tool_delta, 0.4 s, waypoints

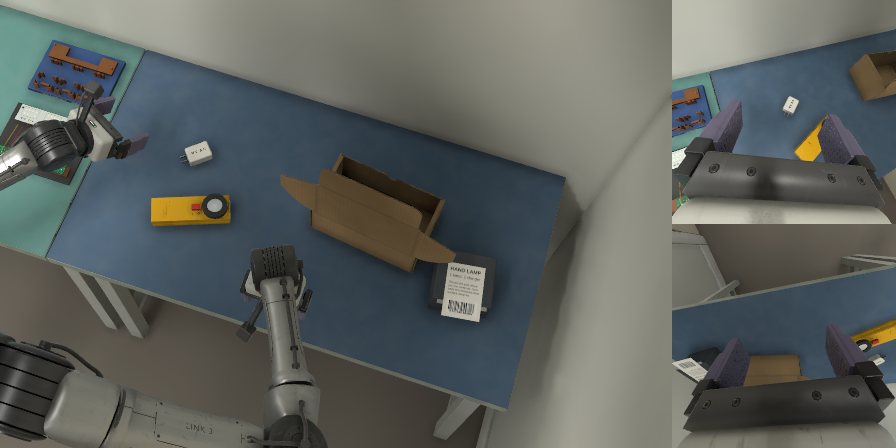R -49 1571 494, 0 100 0, -95 0 31, 94. L -350 1542 835, 60 55 58, 68 2 -73, 94. Base. Camera 1780, 3 92 38, 100 -4 0

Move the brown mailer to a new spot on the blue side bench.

R500500500 L539473522496516507500
